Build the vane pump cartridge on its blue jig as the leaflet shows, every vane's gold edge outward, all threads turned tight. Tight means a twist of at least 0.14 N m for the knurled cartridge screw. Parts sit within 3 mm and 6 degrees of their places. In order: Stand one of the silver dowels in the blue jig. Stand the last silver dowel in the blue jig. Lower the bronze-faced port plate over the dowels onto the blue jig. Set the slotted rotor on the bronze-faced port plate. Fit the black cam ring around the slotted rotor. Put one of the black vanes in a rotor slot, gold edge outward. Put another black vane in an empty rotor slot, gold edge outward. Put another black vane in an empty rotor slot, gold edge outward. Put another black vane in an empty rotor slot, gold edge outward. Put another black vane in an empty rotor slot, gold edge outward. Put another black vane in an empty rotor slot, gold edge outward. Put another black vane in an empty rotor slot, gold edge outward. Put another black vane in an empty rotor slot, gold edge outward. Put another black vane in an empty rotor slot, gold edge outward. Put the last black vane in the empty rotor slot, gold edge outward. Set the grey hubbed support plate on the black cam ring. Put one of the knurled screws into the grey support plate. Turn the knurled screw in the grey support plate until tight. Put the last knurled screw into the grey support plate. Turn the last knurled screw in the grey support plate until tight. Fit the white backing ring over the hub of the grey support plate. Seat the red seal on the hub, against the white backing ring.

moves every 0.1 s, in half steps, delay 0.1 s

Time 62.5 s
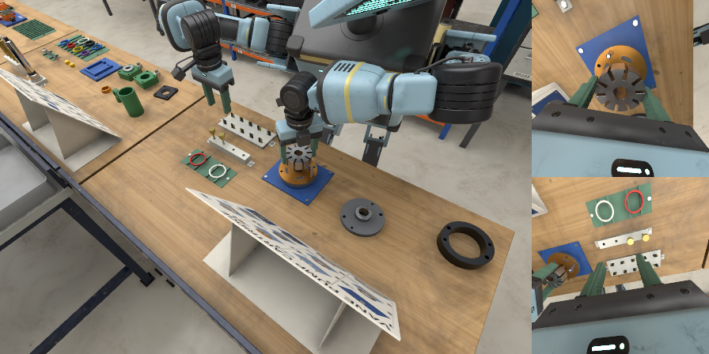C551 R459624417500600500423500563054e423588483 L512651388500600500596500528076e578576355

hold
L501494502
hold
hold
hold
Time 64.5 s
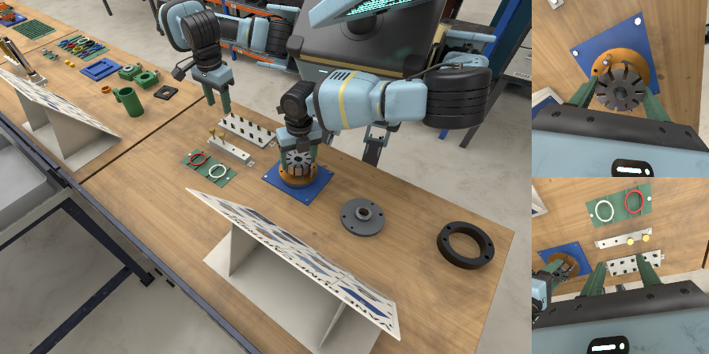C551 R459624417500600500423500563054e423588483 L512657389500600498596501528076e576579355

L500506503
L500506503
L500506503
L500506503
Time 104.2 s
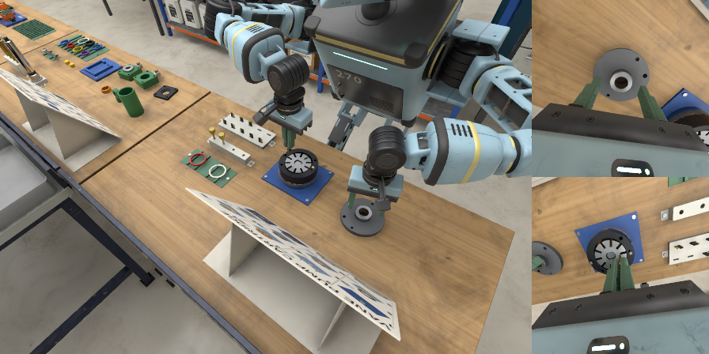C551 R508641389500600501419500558003e466582454 L554661350500600500406500533066e630601343

R509538474497470500500
R502538490499488498500
R499528498
hold
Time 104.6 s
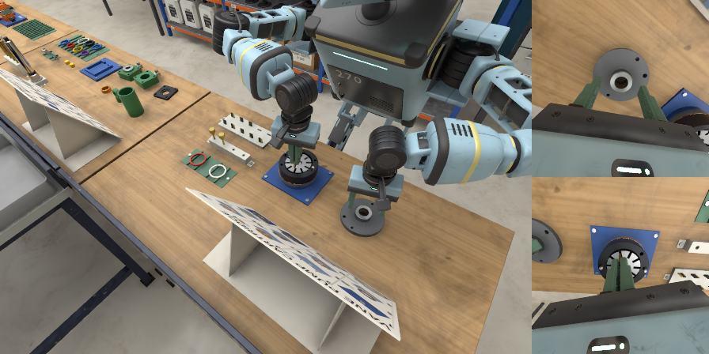C551 R510648382500600500407500535003e470588448 L554660350500600500406500533066e630600343

hold
hold
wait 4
R500502500
R500504500
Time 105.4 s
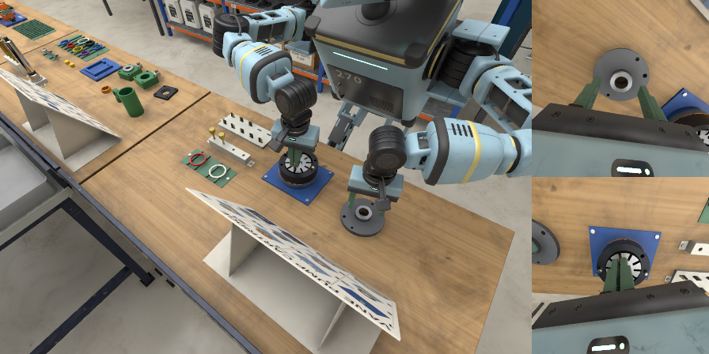C551 R510649382500600500407500536003e469589448 L554660350500600500406500533066e630601343

R502506499
R502508499
R500510500
R498510501
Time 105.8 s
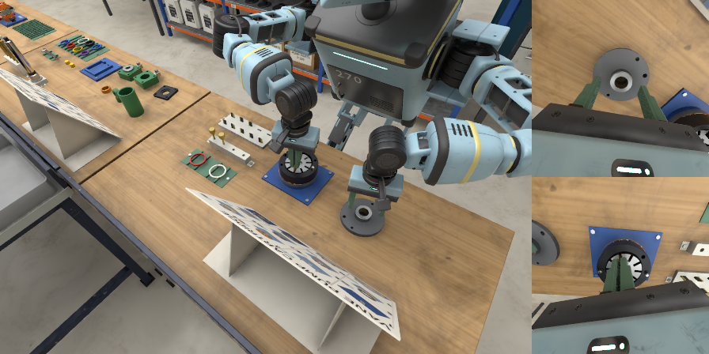C551 R510650382500600500407500536003e470590448 L554660350500600500406500533066e630601343

R500510500
R500510500
R500510500
R500510500
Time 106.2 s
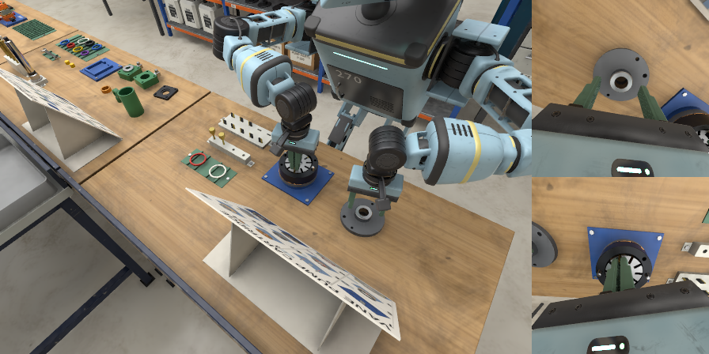C551 R510652382500600500407500536003e469591448 L554660350500600500406500533066e630601343

R500510500500500500513
R500510500
R500508500
hold
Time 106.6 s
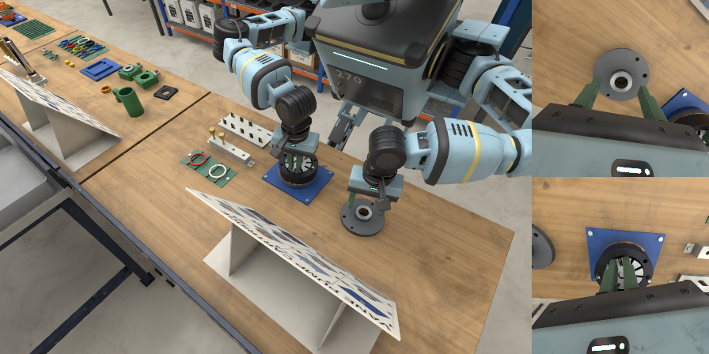C551 R510655382500600500407500536016e469592448 L554660350500600500406500533066e630600343

hold
hold
hold
hold
R500484500
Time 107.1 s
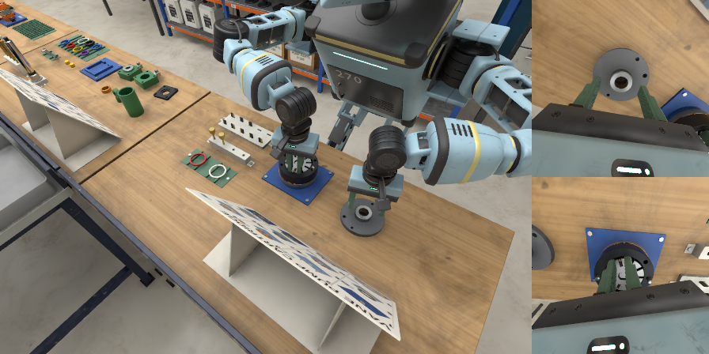C551 R510655382500600500407500536016e469592448 L554660350500600500406500533066e630600343

R498468504500502500500
R489456517500514500500
R477456538500530500500e477462538
R462470561500546500500
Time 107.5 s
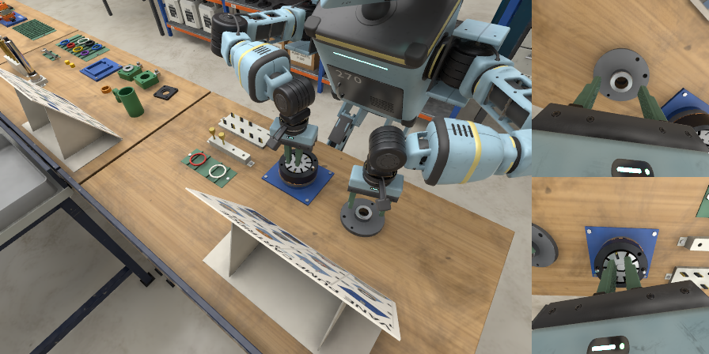C551 R509649384500600500408500540016e468589449 L554661350500600500406500533066e630601343

R450486581500560500500
R444498592500568500500
R444500592500568500500
R445506590500568500500e456492594
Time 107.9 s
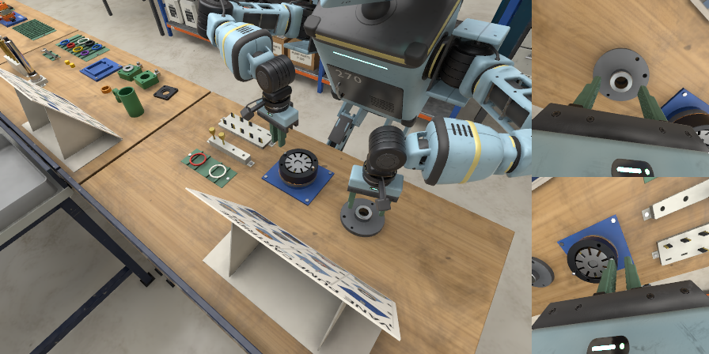C551 R499645400500600499432500574016e458584465 L554661350500600500406500533066e630600343

R445514590503568500500e462498595
R445518590503568500500e466504599
R446520588500566500500e471510603
R446520588500566500500e478512605
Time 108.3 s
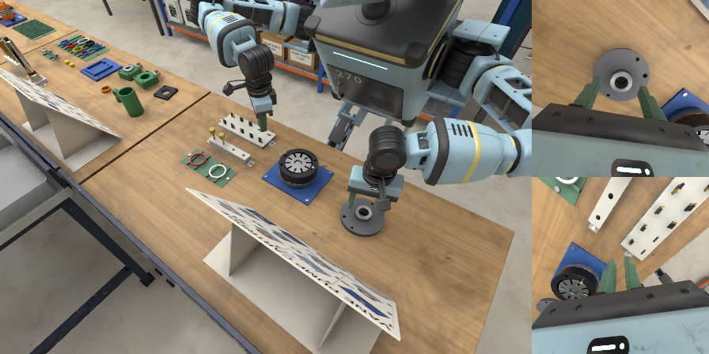C551 R488648420500600500477500597016e449584487 L554661350500600500406500533066e630600343

R447520589500566500500
R445520590501568502500
R447520586503566500500
R451522578502560499500
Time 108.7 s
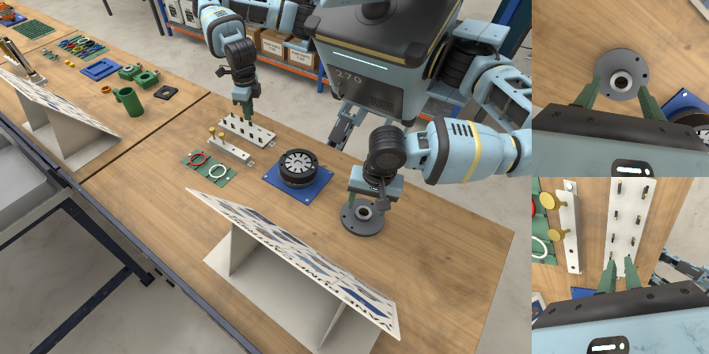C551 R474653442500600500533500594016e446588510 L554660350500600500406500533066e630600343

R457528567500550500500
R473540546501534502500
R487546522501516502500e502516522
R495546507
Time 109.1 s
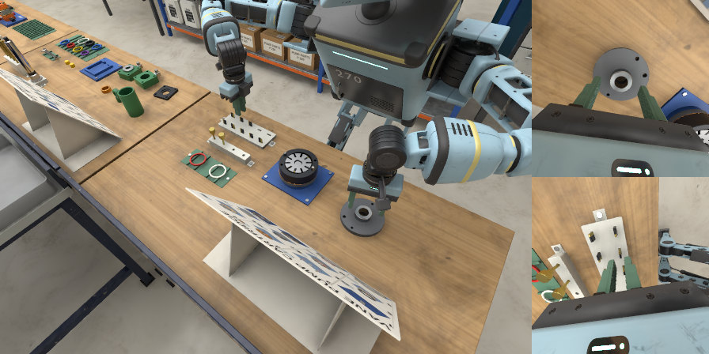C551 R467660454500600500562500579016e447596528 L554660350500600500406500533066e630600343

R498536501500502500500
R500520500
hold
hold
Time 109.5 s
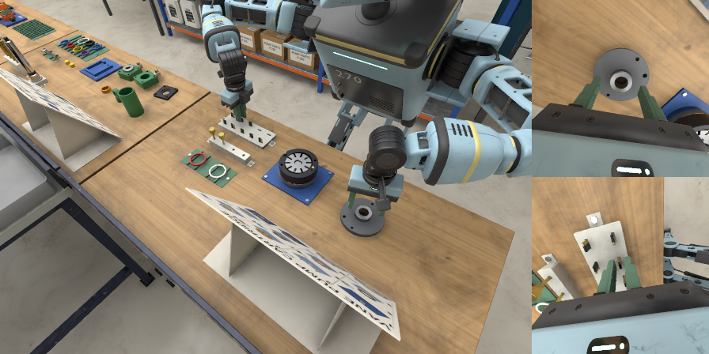C551 R466666455500600500563500578016e447598528 L554660350500600500406500533066e630600343

R502500499
hold
R500500500
hold
hold
R500500500500500500484
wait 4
